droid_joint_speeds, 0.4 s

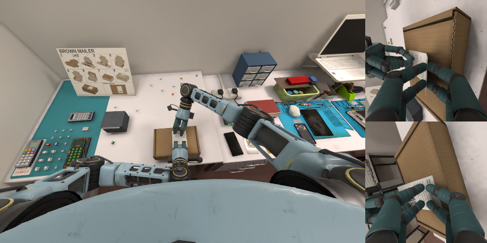R joints 52 8 -68 52 91 -98 64, 393 -9 893, -63 29 -72, 65 -30 -70, 1, tips 18 -10 131, 19 7 130, -19 8 131, -19 -10 131. L joints 29 20 -99 118 -22 -98 92, 311 -10 899, 73 -5 -68, -68 4 -73, 0, tips 19 7 129, 19 -5 128, -19 -6 128, -19 6 128. Torso joints 803. Base. Camera 119 -6 1486, 49 -4 -87, -8 -100 0

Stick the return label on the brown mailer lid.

[-0.12, 0.15, 0.01, 0.35, -0.02, 0.05, 0.17, 0.96, 0.000, 0.000, 0.000, 0.000, 0.001, 0.001, 0.000, 0.000, -0.001, 0.000, 0.000, 0.000, 0.00, 0.00, 0.00, 0.00, 0.00, 0.00, 0.00, 1.00, 0.000, 0.000, 0.000, 0.000, 0.000, 0.000, 0.000, 0.000, 0.000, 0.000, 0.000, 0.000, 0.000, 0.000, 0.000, 0.000]
